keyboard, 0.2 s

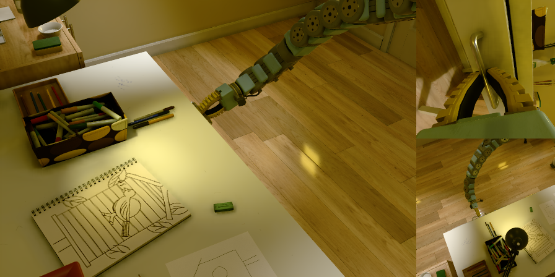R -33 926 1190, -83 33 -45, -29 -94 -15, 5. Camera 947, 0 66 75, 100 1 0

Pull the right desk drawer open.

> d32 w17 x5
